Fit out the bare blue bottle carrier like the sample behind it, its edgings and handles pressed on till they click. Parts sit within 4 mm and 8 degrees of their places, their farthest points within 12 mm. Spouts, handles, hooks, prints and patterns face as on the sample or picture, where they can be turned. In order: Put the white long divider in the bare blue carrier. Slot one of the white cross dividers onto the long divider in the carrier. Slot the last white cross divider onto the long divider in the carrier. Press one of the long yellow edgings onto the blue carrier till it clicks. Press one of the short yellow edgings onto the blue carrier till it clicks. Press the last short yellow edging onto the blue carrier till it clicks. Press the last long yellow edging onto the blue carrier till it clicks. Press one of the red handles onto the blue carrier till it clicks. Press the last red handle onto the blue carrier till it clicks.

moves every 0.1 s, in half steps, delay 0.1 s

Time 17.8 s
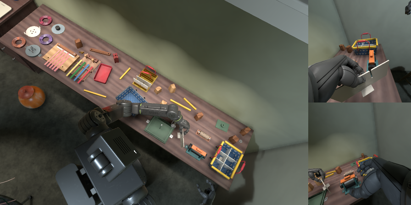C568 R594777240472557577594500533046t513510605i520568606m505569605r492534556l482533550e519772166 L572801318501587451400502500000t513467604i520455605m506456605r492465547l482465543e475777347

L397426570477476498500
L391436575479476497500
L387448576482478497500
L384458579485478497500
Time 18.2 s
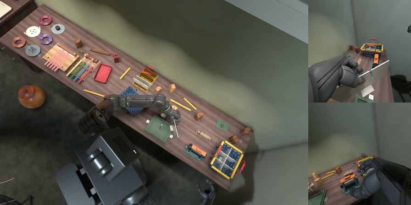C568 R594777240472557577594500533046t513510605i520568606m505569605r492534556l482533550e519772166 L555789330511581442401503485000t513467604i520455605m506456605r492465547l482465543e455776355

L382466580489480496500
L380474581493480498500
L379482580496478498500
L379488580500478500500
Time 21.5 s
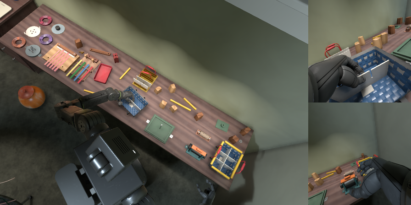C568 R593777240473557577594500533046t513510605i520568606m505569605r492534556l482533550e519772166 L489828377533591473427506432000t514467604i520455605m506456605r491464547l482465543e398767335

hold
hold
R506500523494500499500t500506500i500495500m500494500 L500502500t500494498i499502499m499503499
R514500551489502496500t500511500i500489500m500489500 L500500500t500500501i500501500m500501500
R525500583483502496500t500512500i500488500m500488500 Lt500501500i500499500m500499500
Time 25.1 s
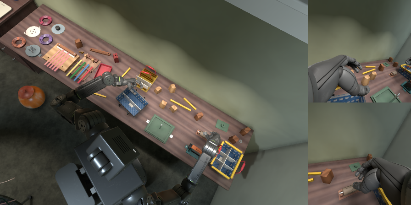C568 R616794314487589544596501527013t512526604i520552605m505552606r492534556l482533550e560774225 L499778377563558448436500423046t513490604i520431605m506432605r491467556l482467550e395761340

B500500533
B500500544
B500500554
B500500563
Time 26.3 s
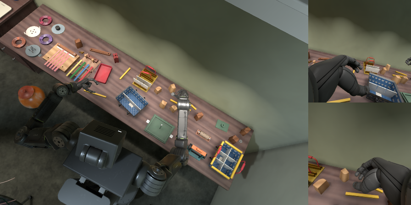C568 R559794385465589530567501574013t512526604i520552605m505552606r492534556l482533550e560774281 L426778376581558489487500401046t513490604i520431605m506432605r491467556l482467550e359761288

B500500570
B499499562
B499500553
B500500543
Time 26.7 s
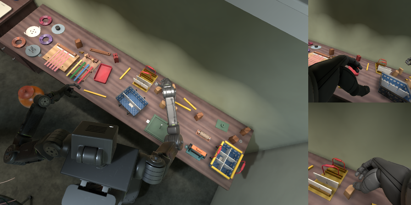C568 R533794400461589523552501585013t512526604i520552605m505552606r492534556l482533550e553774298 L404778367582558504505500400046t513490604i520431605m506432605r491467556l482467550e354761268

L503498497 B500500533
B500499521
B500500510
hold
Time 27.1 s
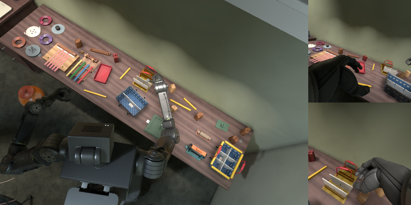C568 R523794405459589520546501589013t512526604i520552605m505552606r492534556l482533550e550774304 L396778362581558510512500401046t513490604i520431605m506432605r491467556l482467550e353761261

hold
hold
hold
R494500508495502491500
R485506523490502482500
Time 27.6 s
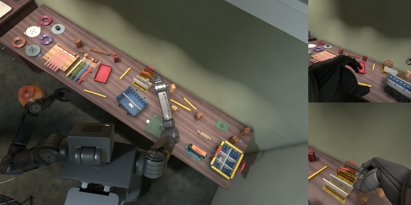C568 R523794405460589520547501589013t512526604i520552605m505552606r492534556l482533550e549774304 L396778362581558510512500401046t513490604i520431605m506432605r491467556l482467550e353761261

R469528547487504472500
R456554563484504469500
R456580560487504469500
R466596547488504473500
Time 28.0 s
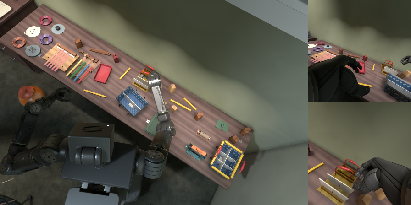C568 R517802414475596512549501587013t512526604i520552605m505552606r492534556l482533550e539769315 L396778362581558510512500401046t513490604i520431605m506432605r491467556l482467550e353761261

R481592524492504481500
R491576511495502488500
R498548501499502493500
hold
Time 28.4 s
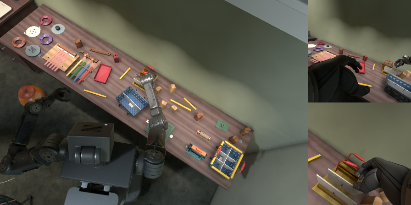C568 R515816417484598508550501587013t512526604i520552605m505552606r492534556l482533550e530767320 L396778362581558510512500401046t513490604i520431605m506432605r491467556l482467550e353761261

hold
R500500497500500500500
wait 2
R502512499
R501526502
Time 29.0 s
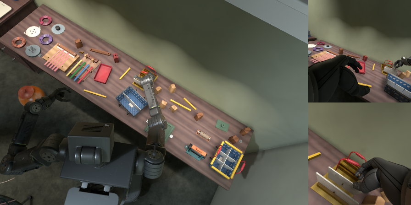C568 R515817417485599509550500587013t512526604i520552605m505552606r492534556l482533550e530767320 L396778362581558510512500401046t513490604i520431605m506432605r491467556l482467550e353761261

R501538502
R500540500
R502538499
R502532496
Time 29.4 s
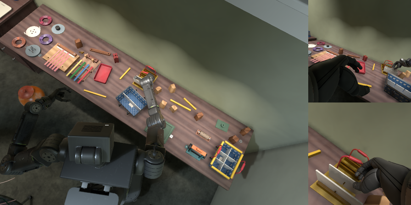C568 R515823418485599509550500587013t512526604i520552605m505552606r492534556l482533550e527766321 L396778362581558510512500401046t513490604i520431605m506432605r491467556l482467550e353761261

R502520496
hold
hold
hold
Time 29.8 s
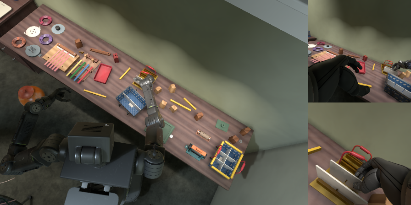C568 R515827418485598509550500587013t512526604i520552605m505552606r492534556l482533550e526766321 L396778362581558510512500401046t513490604i520431605m506432605r491467556l482467550e353761261

R502500499500498500500t500503500i500497500m500497500
R502502499t500505500i500495500m500494500
Rt500505500
R503500497501500502500t500505500i500495500m500494500
Rt500505500i500495500m500494500
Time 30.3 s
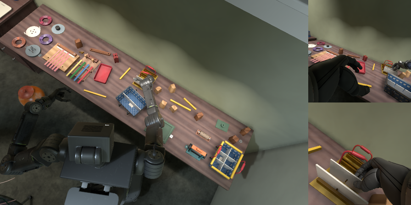C568 R515827418485599508549500587004t512531605i520548605m505547606r492534556l482533550e526765322 L396778362581558510512500401046t513490604i520431605m506432605r491467556l482467550e353761261

Rt500505500i500495500
Rt500503499i499499500m500498499
R500500497t501508497i499498499m500497497r500500499l500500499
Rt501512495i498496498m499495496r500500497l500500498
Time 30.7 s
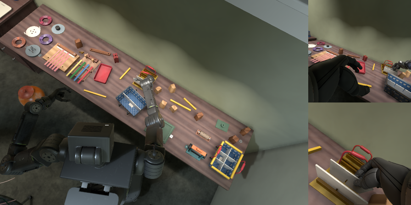C568 R515827418485598509550500587000t512532605i520545606m505544606r492534556l482533550e526766321 L396778362581558510512500401046t513490604i520431605m506432605r491467556l482467550e353761261

Rt501512495i499495497m499494496l501500498
Rt501512496i499494498m499493497l501500498
Ri499494498r500500498l501500498
Rr500500498
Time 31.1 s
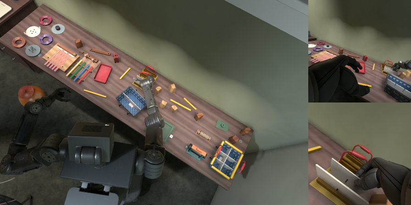C568 R515827418485598509550500587000t512534604i520545605m505544605r492534553l483533548e526766321 L396778362581558510512500401046t513490604i520431605m506432605r491467556l482467550e353761261

Rr500500498l500500498
R502484496
R503456497r500500498l500500498
R503426497500498500500
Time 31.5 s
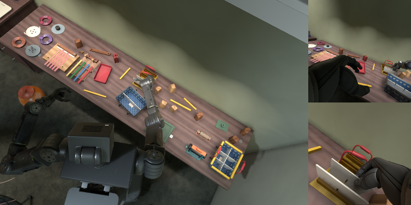C568 R515826418485598509550500587000t512533605i520545605m505544606r492534551l482533546e527766321 L396778362581558510512500401046t513490604i520431605m506432605r491467556l482467550e353761261

R503402497500492500500
R498400494500482500500r500501498l500501499e541494497
R493412488500470500500e546492496
R486430480500460500500
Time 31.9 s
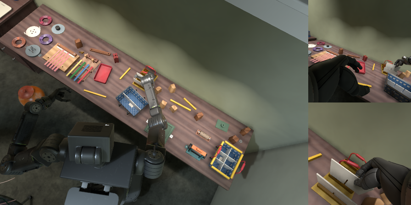C568 R515811418484598508544500590000t512533605i520545605m505544606r492534549l482533544e533766320 L396778362581558510512500401046t513490604i520431605m506432605r491467556l482467550e353761261

R480442473500454500500
R475452464500452500500r499501499l500501499
R468458456498450501500
R463464450498452501500
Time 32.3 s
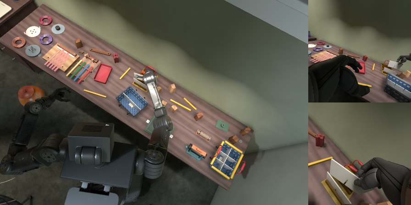C568 R511801413483599504520499598000t512533605i520545605m505544606r492535548l482534543e540767317 L396778362581558510512500401046t513490604i520431605m506432605r491467556l482467550e353761261

R457472445498452501500
R454478442501452502500
R453484440501450502500
R453490440498450501500
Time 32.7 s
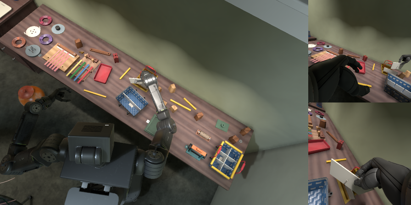C568 R504796404483599499492499600000t512533605i520545605m505544606r491535547l482535543e545768313 L396778362581558510512500401046t513490604i520431605m506432605r491467556l482467550e353761261

R454496439498452501500
R454502442498452501500
R457508445498452501500
R461512450498452501500
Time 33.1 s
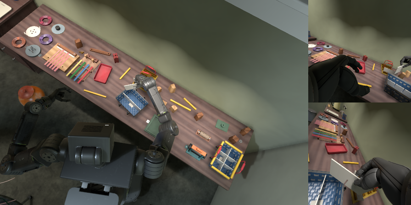C568 R496796394484599494464500593000t512533605i520545605m505544606r491535547l482535543e547769311 L396778362581558510512500401046t513490604i520431605m506432605r491467556l482467550e353761261

R466516456500452500500
R471520462500454500500
R478522471501456502500
R485522479500460503500
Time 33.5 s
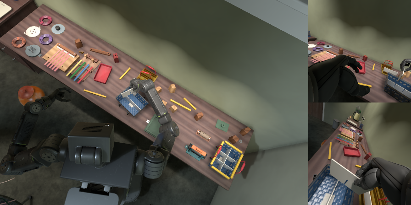C568 R490799387487599490440500580000t512533605i520545605m505544606r491535547l482535543e547770310 L396778362581558510512500401046t513490604i520431605m506432605r491467556l482467550e353761261

R493518488500468503500
R496512493500478500500
R499506496500488500500
hold
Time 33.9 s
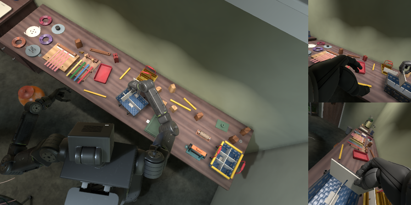C568 R488802385488599488427499568000t512533605i520545605m505544606r491535547l482535543e546769311 L396778362581558510512500401046t513490604i520431605m506432605r491467556l482467550e353761261

hold
hold
R504516499501500507500
R504534499503498513500
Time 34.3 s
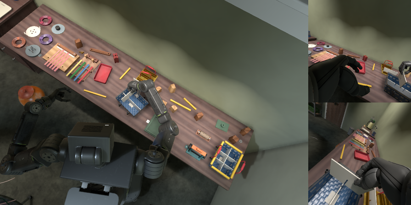C568 R488803385487598488426499567000t512533605i520545605m505544606r491535547l482535543e546769311 L396778362581558510512500401046t513490604i520431605m506432605r491467556l482467550e353761261

R504550499503498513500
R503554497t500512495r500501500
R502556496
R502556496
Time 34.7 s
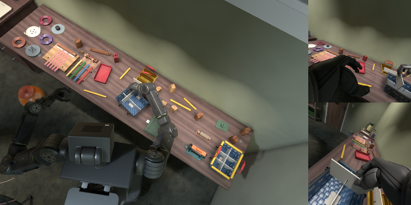C568 R488812385482598489425494566000t512533604i520545605m505544606r491536547l482535543e545773309 L396778362581558510512500401046t513490604i520431605m506432605r491467556l482467550e353761261

R502556496
R502556499
R503556497
R503554497
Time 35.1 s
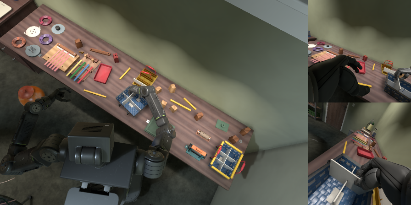C568 R488821385482598489425494566000t512533604i520545605m505544606r491536547l482535543e542774308 L396778362581558510512500401046t513490604i520431605m506432605r491467556l482467550e353761261

R502546496
R500536497
R502522499
hold
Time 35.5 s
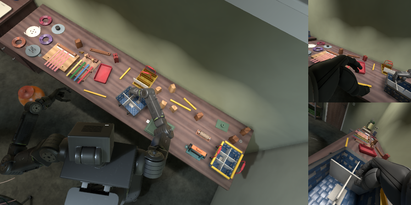C568 R488828385481598489426493566000t512534604i520545605m505544606r491536547l482535543e540776308 L396778362581558510512500401046t513490604i520431605m506432605r491467556l482467550e353761261

hold
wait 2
Rt500506498i499497499m500497498
R503500497t499500500i500499500m500499500
Rt500499500i500501500m500501500
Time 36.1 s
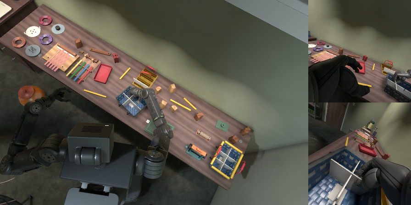C568 R488828385482598489426493566000t512533604i520545606m505544605r491536547l482535543e540776308 L396778362581558510512500401046t513490604i520431605m506432605r491467556l482467550e353761261

R503498497t500498500i500502500m500502500
R502494499t500498500i500503500m500503500
R500486497t500497500i500503500m500503500
R500460497t500492500i500509500m500509500r500500501l500500501
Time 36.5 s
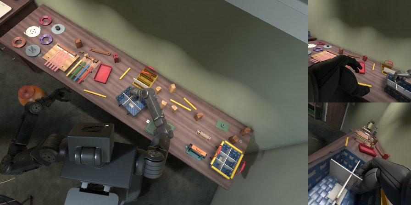C568 R488828385482598489426494566004t512530604i520548606m505547606r491536547l482535543e540776308 L396778362581558510512500401046t513490604i520431605m506432605r491467556l482467550e353761261

R502436496t500488500i500513500m500513500r500497503l500498505
R503412497500502500500i500511500r500498505l500499503
R503406497500508500500r500499503
R505430503498520504500r500500502l501499502
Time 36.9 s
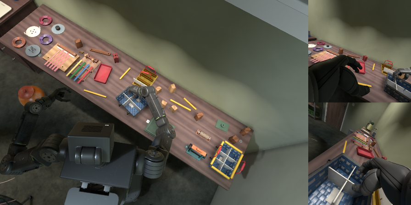C568 R488815385482598489426494567028t512519604i520560606m505560606r491534551l481534546e544774308 L396778362581558510512500401046t513490604i520431605m506432605r491467556l482467550e353761261

R508462506494532508500r500500502l501499503
R515488511489540515500
R520498517487540519500r500500502
R525502521486540524500r500500502l500500501
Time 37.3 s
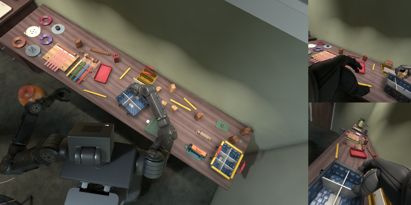C568 R490811387473596489442493581029t512518604i520560606m505560606r492534554l482533549e545775306 L396778362581558510512500401046t513490604i520431605m506432605r491467556l482467550e353761261

R526502525488538526500
R529502528489538527500
R530502530491538526500r500500501
R533502533494540524500
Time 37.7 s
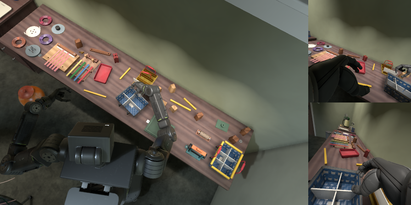C568 R494811392456589490463492593029t512518604i520560606m505560606r492534555l482533550e545776304 L396778362581558510512500401046t513490604i520431605m506432605r491467556l482467550e353761261

R535502536495542519500
R536504537499546511500
R536504537501546502500
R534504537504546492500
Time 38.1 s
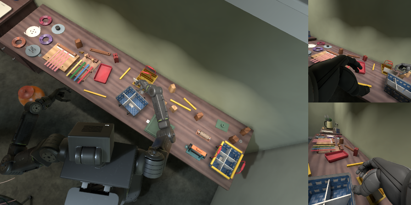C568 R499812399448585501488492599029t512518604i520560606m505560606r492534556l482533550e543778303 L396778362581558510512500401046t513490604i520431605m506432605r491467556l482467550e353761261

R529504535504544483500
R525504534502544477500
R522504529501542473500e471502512
R519504526500540472500e477494519
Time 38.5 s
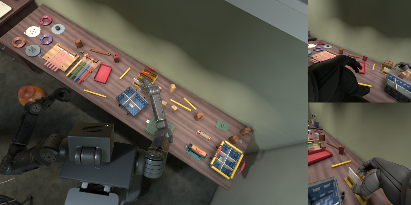C568 R504813406459590513513491599029t512518604i520560606m505560606r492534556l482533550e539779304 L396778362581558510512500401046t513490604i520431605m506432605r491467556l482467550e353761261

R519504523498540470500e476490525
R515506521497540471500
R514506520494540474500
R510510515494540477500
